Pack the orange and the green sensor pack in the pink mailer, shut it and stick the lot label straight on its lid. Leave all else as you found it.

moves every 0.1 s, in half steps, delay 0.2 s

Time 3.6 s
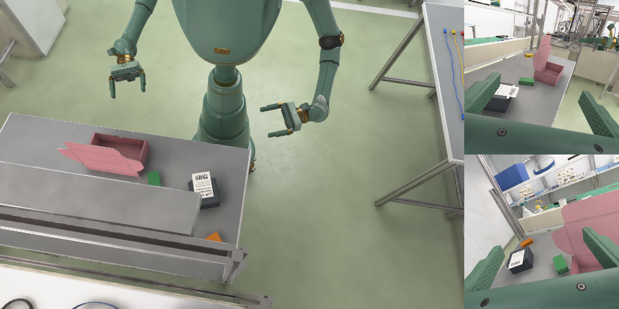C565 R408740424519508402403518483110e422711542 L540745401403507478479505598110e605713479

hold
B500501503
B501505511
B502510522
B503515533
B504519544
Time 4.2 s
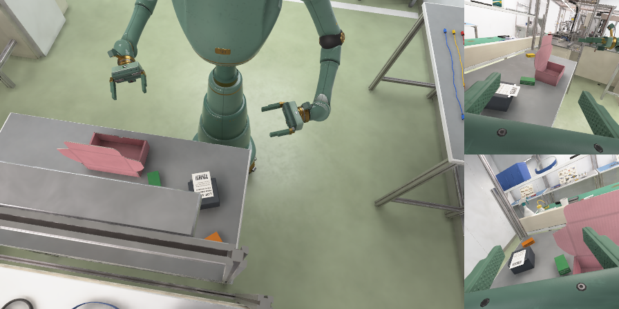C565 R411740421522508403404518480110e422711539 L544745402403507475476505597110e607713481

B505524554
B505527563
B505530570
B505533576
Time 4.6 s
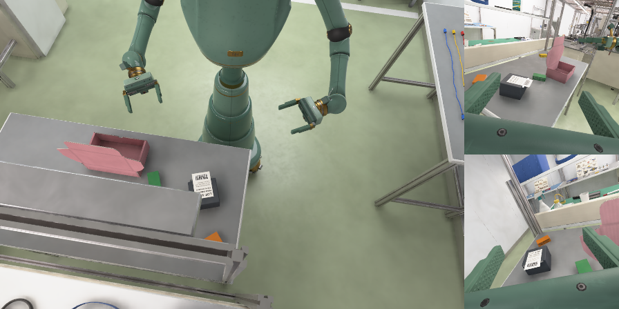C565 R433740406536508407408518466110e426711524 L567745407408507461462505592110e617713495

B506536580
B506537582
B506537582
B506536582
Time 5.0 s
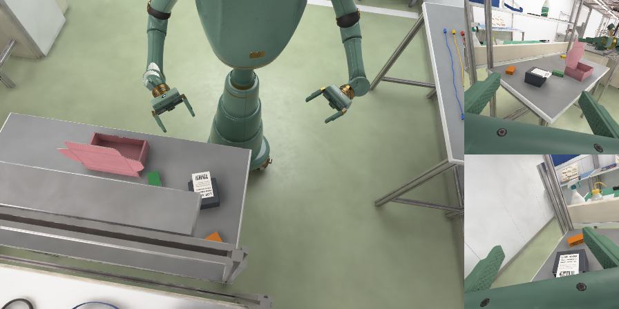C565 R470740390556508417418518446110e436711504 L600745421419507442442505581110e629713518

B506535579
B505533575
B505530569
B505527562
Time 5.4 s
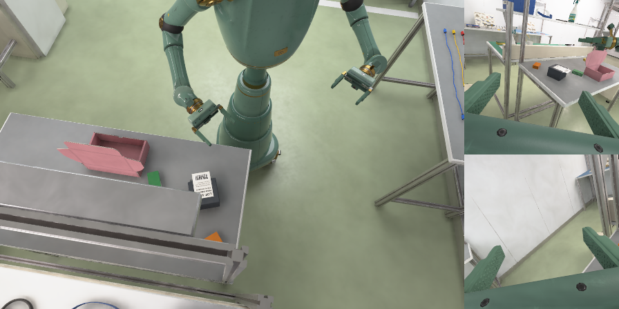C565 R510740382573508432432518429110e451711485 L629745442435507425425505566110e635713543

B505524554
B504519544
B503515534
B502510522
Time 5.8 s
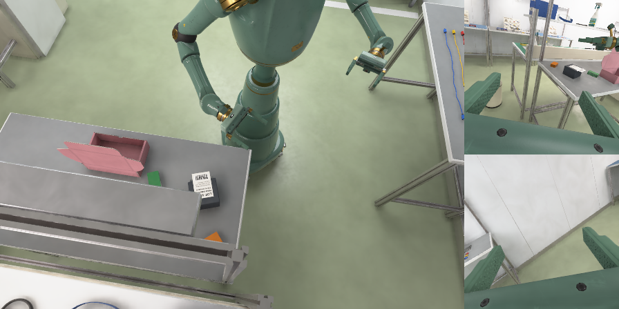C565 R538740383583508445444518419110e463711475 L646745461447507415415505553110e636713561

B501505510
hold
hold
hold
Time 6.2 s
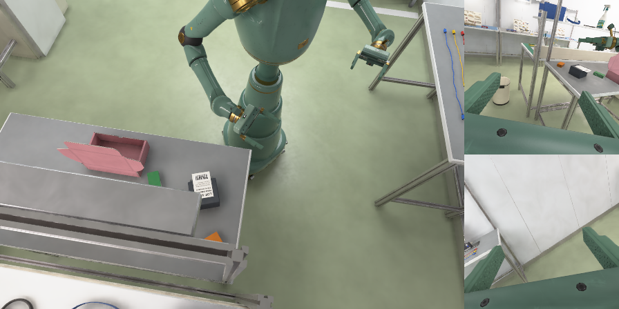C565 R545740384585508448448518417110e467711473 L650745466451507413413505549110e636713566

hold
hold
R516508470510506496476 L520488470494478508500
R533516435520512492500 L543474439486452518500
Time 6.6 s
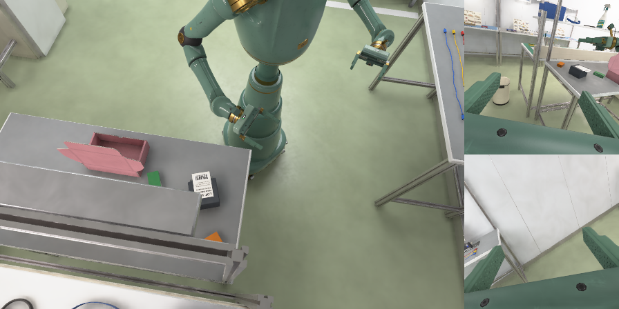C565 R545740383585508448448518417110e467711473 L650745466451507413413505549110e636713566

R554524401530518490500 L569464415482428530500
R566530383536520491500 L593460407481414538500
R572530375540520491500 L605460410485408540500
R574528375542520493500 L605460418491412540500
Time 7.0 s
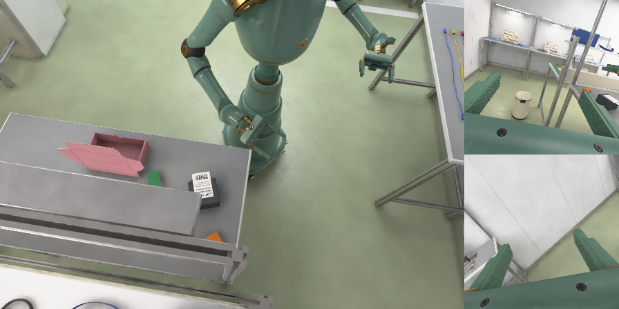C565 R555744366580513441441536427086e471716455 L663739450493491401401491508110e622722557

R564528379542518497500 L587456421497424534500
R550526383544516501500 L565450417502440526500
R522520390542518507500 L534440403506462514500
R494514398540520509500 L508436394512482504500e627468462
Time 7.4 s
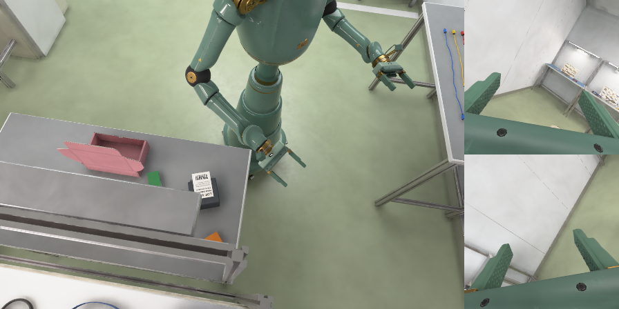C565 R570750341574527438436557449086e478710421 L681730433546493411415468458110e612726539

R469508406540526511500 L490448402522500498500
R451500411540532509500 L481468416532514497500
R427492411536540511500 L481478432540522495500
R413486413534546511500 L483484448546526495500
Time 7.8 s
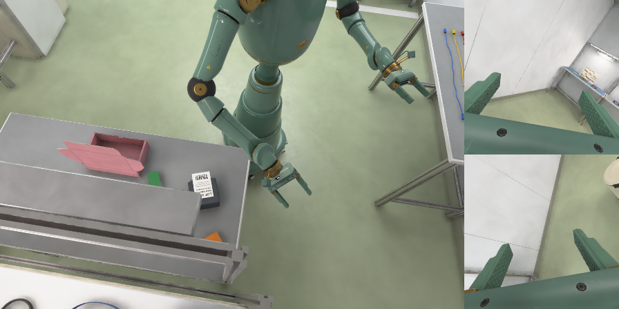C565 R565751320560548436426564478086e483689396 L681719412549505413417474451110e639717531

R395478414532556517500e519422456 L485486466550526497500
R385470420530562522500e518438470 L486488480552526497500
R375462436530562528500e518448474 L484484496554526497500
R369452450532560531500 L486484510554526499500
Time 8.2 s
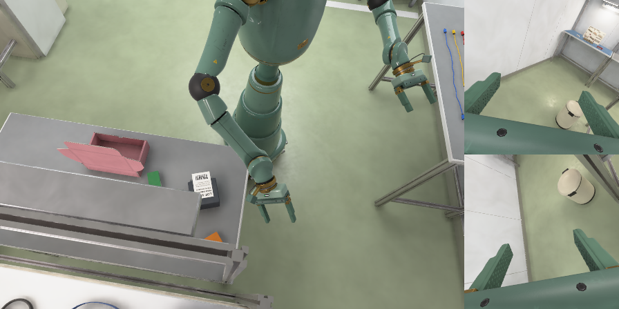C565 R544746301528566431420556522086e487673387 L677716403534532412408491461110e662697524

R364440470535556533500 L484480522556528501500
R368432490540552531500 L483474532556530503500
R374426512542546525500 L483470546558534505500
R382422524544542521500 L481466556556536507500
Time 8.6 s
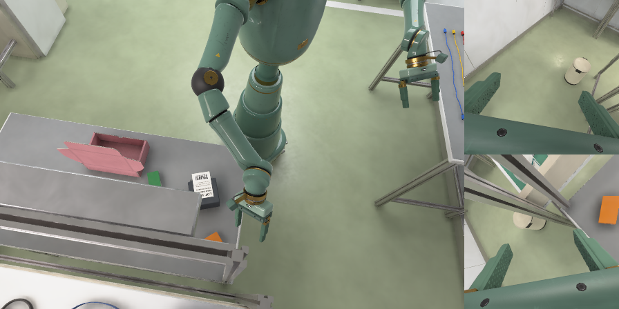C565 R516734294486583446429529564086e490665383 L674712407519563425402503478110e673674520

R402428530538534515500 L479462556548536509500
R429446533530524510500 L481466548536532509500
R462470521518512506500 L490480530522520506500
R488490510508504502500 L496492512
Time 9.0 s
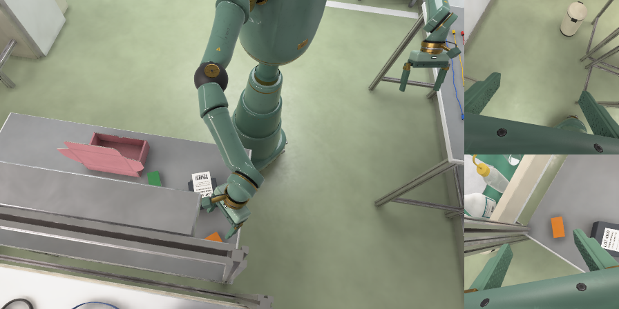C565 R495720299467591475446504584086e492659382 L671705417500585447400501503110e677660518

hold
hold
R502500500
hold
